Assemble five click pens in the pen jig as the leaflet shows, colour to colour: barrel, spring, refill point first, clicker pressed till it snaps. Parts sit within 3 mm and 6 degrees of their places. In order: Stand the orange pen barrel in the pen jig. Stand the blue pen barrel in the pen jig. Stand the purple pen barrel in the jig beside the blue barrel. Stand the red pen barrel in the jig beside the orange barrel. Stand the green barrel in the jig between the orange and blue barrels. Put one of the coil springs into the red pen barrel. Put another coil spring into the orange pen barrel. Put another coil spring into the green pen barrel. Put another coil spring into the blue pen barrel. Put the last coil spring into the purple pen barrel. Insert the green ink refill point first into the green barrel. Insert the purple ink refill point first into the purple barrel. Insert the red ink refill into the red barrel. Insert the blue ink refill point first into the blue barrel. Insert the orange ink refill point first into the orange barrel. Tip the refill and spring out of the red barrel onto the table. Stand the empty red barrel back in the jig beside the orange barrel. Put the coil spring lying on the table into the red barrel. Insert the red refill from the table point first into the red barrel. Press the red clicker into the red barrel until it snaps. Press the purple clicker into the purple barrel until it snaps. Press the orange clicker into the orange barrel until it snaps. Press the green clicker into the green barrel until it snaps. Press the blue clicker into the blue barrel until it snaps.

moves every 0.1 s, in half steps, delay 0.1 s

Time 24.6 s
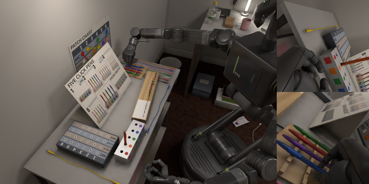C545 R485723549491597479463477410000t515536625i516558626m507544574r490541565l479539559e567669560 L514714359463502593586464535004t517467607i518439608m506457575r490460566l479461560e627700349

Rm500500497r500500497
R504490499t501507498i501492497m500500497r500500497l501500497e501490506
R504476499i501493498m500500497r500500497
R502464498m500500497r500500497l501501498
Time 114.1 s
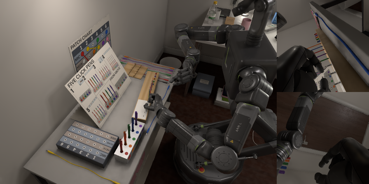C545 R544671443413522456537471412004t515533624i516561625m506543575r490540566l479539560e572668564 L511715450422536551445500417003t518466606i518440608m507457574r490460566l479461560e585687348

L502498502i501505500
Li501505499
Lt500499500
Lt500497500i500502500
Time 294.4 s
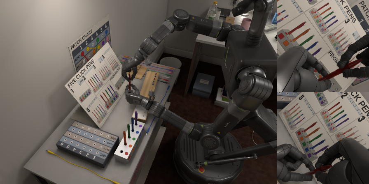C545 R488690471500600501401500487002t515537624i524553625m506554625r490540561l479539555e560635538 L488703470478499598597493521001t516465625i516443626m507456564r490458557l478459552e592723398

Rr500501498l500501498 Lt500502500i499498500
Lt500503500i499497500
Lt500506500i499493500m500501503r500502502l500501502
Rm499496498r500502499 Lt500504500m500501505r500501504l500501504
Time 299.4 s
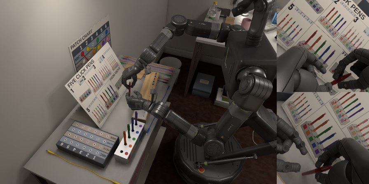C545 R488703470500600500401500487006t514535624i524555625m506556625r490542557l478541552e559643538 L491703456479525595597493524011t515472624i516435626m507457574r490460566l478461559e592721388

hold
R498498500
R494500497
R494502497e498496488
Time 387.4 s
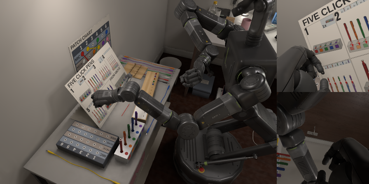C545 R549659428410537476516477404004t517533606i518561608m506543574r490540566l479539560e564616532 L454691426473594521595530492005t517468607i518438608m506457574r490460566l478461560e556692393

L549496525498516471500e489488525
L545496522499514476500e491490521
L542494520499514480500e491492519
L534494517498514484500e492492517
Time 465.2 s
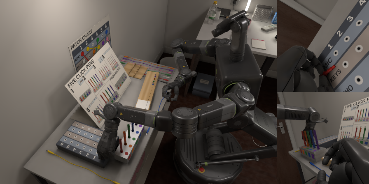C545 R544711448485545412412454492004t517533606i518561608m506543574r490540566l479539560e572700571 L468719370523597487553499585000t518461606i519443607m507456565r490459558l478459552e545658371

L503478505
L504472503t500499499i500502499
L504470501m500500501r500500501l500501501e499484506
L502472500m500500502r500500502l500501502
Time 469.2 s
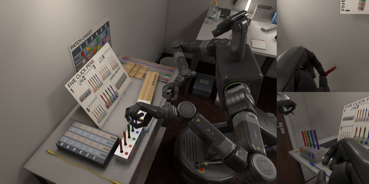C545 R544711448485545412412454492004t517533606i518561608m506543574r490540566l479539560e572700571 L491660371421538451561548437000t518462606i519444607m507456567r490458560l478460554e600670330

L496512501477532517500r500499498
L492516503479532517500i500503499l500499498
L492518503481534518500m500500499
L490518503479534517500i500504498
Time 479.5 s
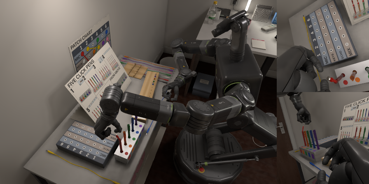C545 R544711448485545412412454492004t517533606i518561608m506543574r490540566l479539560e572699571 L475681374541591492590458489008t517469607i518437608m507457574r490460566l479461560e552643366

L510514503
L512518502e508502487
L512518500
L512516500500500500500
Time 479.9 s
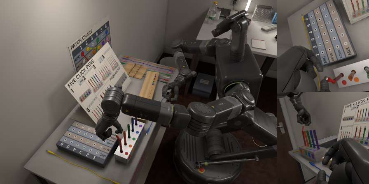C545 R544711448485545412412454492004t517533606i518561608m506543574r490540566l479539560e572700571 L476683374541591492590458489008t517469607i518437608m507457574r490460566l479461560e554643364

L510514501
L508508501
hold
hold
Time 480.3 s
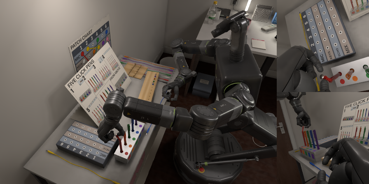C545 R544711448485545412412454492004t517533606i518561608m506543574r490540566l479539560e571700571 L478687373541591492590458489008t517469607i518437608m507457574r490460566l479461560e555644361

hold
L504496501t500495500i500505500
hold
L506498501i501505500
L504498501i501505500
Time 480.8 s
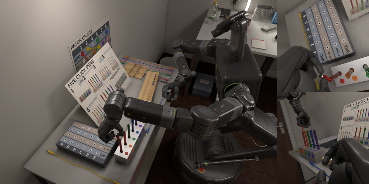C545 R544711448485545412412454492004t517533606i518561608m506543574r490540566l479539560e571700571 L478687373541591492590458489002t517465607i518441608m507457574r490460566l479461560e556644361

Li501505500
Lt500498500i500505500
Lt500501499i500501499
Lt501498497i501502497m500500498r500500498l500499498
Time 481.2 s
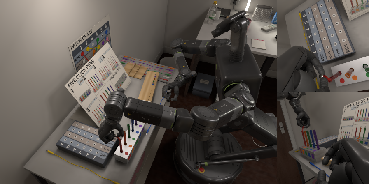C545 R544711448485545412412454492004t517533606i518561608m506543574r490540566l479539560e571700571 L478687373541591492590458489000t517465607i519445609m507457574r490460566l479461560e556644361

Li501503497m500500497r500500497l501500497
Lt500496498m500500497r500500497l501500497
Lm500500497r500500497l501500497
Li500503500m500500497r500500497
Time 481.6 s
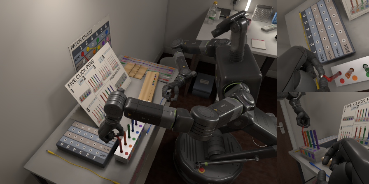C545 R544711448485545412412454492004t517533606i518561608m506543574r490540566l479539560e571700571 L478687373541591492590458489000t517465605i519446607m507456571r490460563l479461557e556644361

Lt501497499m500500497r500500497l500500498
Lm500500497r500499497l500499498
Lt501496499i501503499m500500497
hold
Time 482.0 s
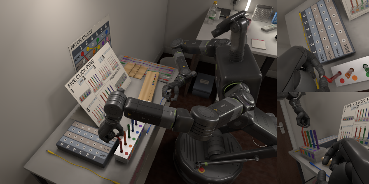C545 R544711448485545412412454492004t517533606i518561608m506543574r490540566l479539560e571700571 L478687373541591492590458489000t518464606i519446608m507456567r491459559l479460554e556644361

Li500504498m500499498r499499499l500499499
hold
hold
L500492502
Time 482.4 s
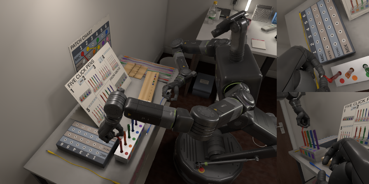C545 R544711448485545412412454492004t517533606i518561608m506543574r490540566l479539560e571700571 L478687373541591492590458489000t518464606i519446608m507455565r490459558l478459553e556644361

L497486504
L497482504
L497484504500502500500
L500488502502508502500
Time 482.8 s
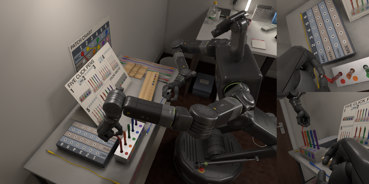C545 R544711448485545412412454492004t517533606i518561608m506543574r490540566l479539560e571700571 L477685373541591492590458488000t518464606i519446608m507455565r490459558l478459553e555644362

L504492503503514506500
L508494501505520509500
L508492501507526511500
L510492501510532514500
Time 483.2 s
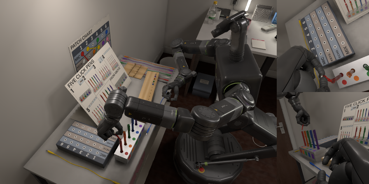C545 R544711448485545412412454492004t517533606i518561608m506543574r490540566l479539560e571700571 L477684373537592490590462478000t518464606i519446608m507455565r490459558l478459553e556644360

L510494501512536514500
L510494501512536514500
L510494501512538514500e515512480
L510494501510538515500e513508482
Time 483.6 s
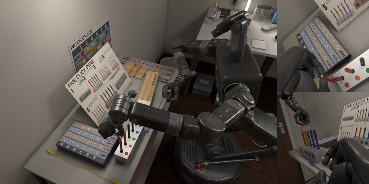C545 R544711448485545412412454492004t517533606i518561608m506543574r490540566l479539560e571700571 L478684373525596490584473454000t518464606i519446608m507455565r490459558l478459553e560647355

L510492501510538515500
L512494502512538514500
L510494499512536514500
L510492499512536514500
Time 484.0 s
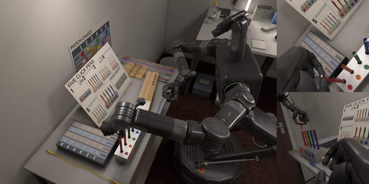C545 R544711448485545412412454492004t517533606i518561608m506543574r490540566l479539560e572700571 L479683373513599492571485432000t518464606i519446608m507455565r490459558l478459553e563649351

L510492499510536514500
L508494499510532514500
L508496499509526511500
L506500501507518507500
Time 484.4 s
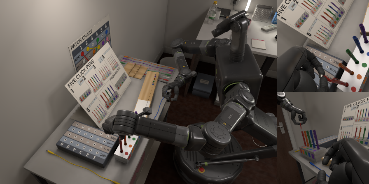C545 R544711448485545412412454492004t517533606i518561608m506543574r490540566l479539560e572700571 L480682373504600497556495417000t518464606i519446608m507455565r490459558l478459553e564653349

L506502503503512505500
L504502503
L504498503500502500500
L502498502
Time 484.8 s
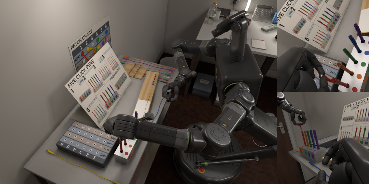C545 R544711448485545412412454492004t517533606i518561608m506543574r490540566l479539560e572700571 L481683373499600500548500412000t518464606i519446608m507455565r490459558l478459553e564654349

hold
hold
L504498501504500503500
L504500501507500505500
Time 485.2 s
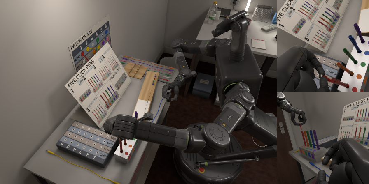C545 R544711448485545412412454492004t517533606i518561608m506543574r490540566l479539560e572700571 L481683373500600500548500412000t518464606i519446608m507455565r490459558l478459553e564654349

L504502501509500505500
L502502502508500503500
hold
hold
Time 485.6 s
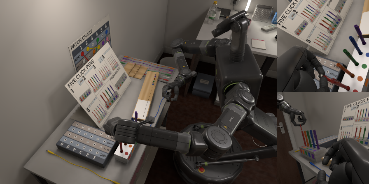C545 R544711448485545412412454492004t517533606i518561608m506543574r490540566l479539560e572700571 L481684373497600506548506412000t518464606i519446608m507455565r490459558l478459553e565656347

hold
L504494503500500502500t500497499i501505497r500499499
hold
L504500503500500502500
L504510503
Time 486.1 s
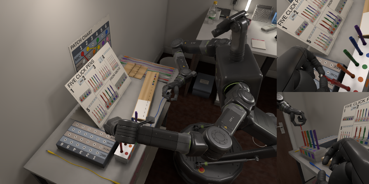C545 R544711448485545412412454492004t517533606i518561608m506543574r490540566l479539560e572700571 L481684373497600506548507412000t517464606i519446608m507455565r490458557l478459552e565656347

L504518503t500498500i501504498
L502524502t500499500i501503498m500500501r500500501l500500501
L502528500m500501502r500501502l500501501e503506496
L502528500m500501503l501501502
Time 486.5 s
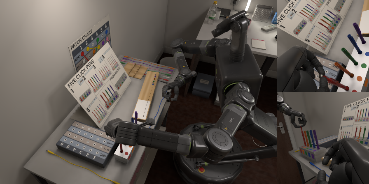C545 R544711448485545412412454492004t517533606i518561608m506543574r490540566l479539560e572700571 L481687374496600506548507412000t517464606i519446608m507455565r490458557l478459553e566658346

L504524503r500500502
L504524503
L502520502
L502524500
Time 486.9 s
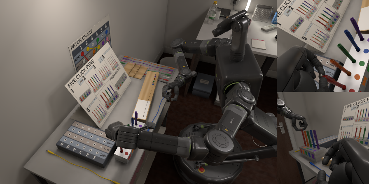C545 R544711448485545412412454492004t517533606i518561608m506543574r490540566l479539560e572699571 L481692374496600506548507412000t517464606i519446607m507456567r490458560l479460554e567659345

L502524498
Lt501498501i500503500
Lm500500499r500500499
Lt501497501l500500499
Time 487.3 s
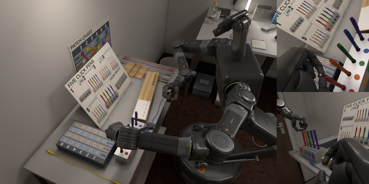C545 R544711448485545412412454492004t517533606i518561608m506543574r490540566l479539560e572699571 L481693374495600506548508412000t517464604i520446606m507456568r490458560l479460555e567659345

L500508498i500504500m500499498r500500498l500499498
L500494498r500499498
L500478500493500495500m500499498
L502468502489500494500
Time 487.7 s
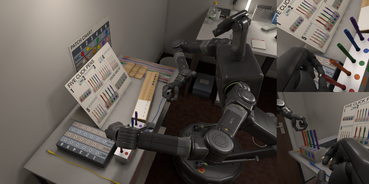C545 R544711448485545412412454492004t517533606i518561608m506543574r490540566l479539560e572700571 L481693374496600506548507412000t516464605i519447607m507456566r490458558l479459553e567659345

L503468505491500495500
Lt501498499i501502499m500501501r500500501
L504494501498500500500m500501502r500501501l500501501
Lm500501503r500501502l500501502
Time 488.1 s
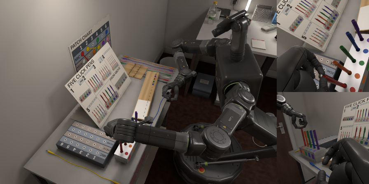C545 R544710448485545412412454492004t517533606i518561608m506543574r490540566l479539560e572699571 L481688374500600501548501412000t517464606i519446608m507455565r490458558l479459553e565656348

hold
L502496502
hold
L501496504500514500500
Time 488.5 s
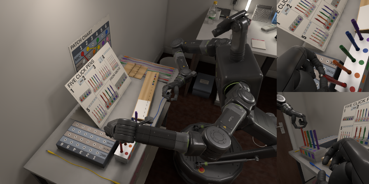C545 R544711448485545412412454492004t517533606i518561608m506543574r490540566l479539560e572699571 L481688373499600500548500412000t518465606i520446608m507456568r490459560l478460554e565656347

L501498504500534500500
L501498504500546498500
L502498502500550500500e447488551
L504502503500536500500
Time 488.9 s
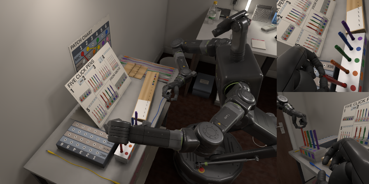C545 R544711448485545412412454492004t517533606i518561608m506543574r490540566l479539560e572699571 L481688374500600500531500405000t518465606i520446608m507456568r490459560l478460555e560656352

L504510503500518500500
L504512501
hold
hold
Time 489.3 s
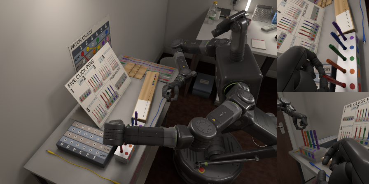C545 R544711448485545412412454492004t517533606i518561608m506543574r490540566l479539560e572700571 L481690374500600501514501401000t518465606i520446608m507456568r490459560l478460555e555656356

hold
hold
L502502502t500497499
L502506502t500499500i500501500
L504506503t500501500i500499500
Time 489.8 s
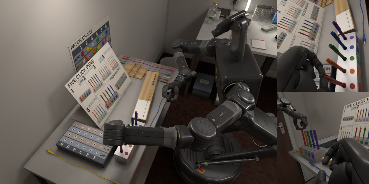C545 R544711448485545412412454492004t517533606i518561608m506543574r490540566l479539560e572700571 L481691374500600501515501401000t517465606i520446608m507456568r490459560l478460555e555656357

hold
Lt500502500i500498500
Lt500503500i500498500
Lt500504500i500496500
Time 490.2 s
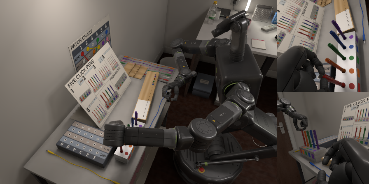C545 R544711448485545412412454492004t517533606i518561608m506543574r490540566l479539560e572700571 L481692374500600501515501401001t517467606i520444608m507456568r490459560l478460555e556657356

Lt500504500i499492500m500500503r500500502l500500502
Lt500501500m500500505r500500503
L502494500i498496500r500500503
L502478502m499500503l500500502
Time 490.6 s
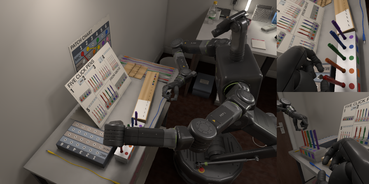C545 R544711448485545412412454492004t517533606i518561608m506543574r490540566l479539560e572700571 L481692374500600501515501401009t517470606i519437608m507457571r490459562l478460556e556657356

L503462506r500500502
L512460530498496502500m500500502
L521472553498490500500m500500501l501500501
L530486579500486500500r500501501
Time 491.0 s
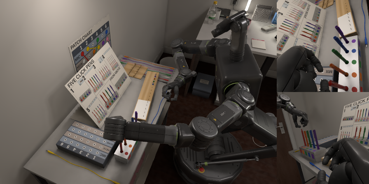C545 R544711448485545412412454492004t517533606i518561608m506543574r490540566l479539560e572700571 L481687376500600500516500401008t517470606i518436608m506457574r490459564l478460558e556655356

L533494597500484500500e535498468
L538498608500482500500r500501501l500501501e530496474
L539498610502482500500e518496484
L539498612502482500500e511494493
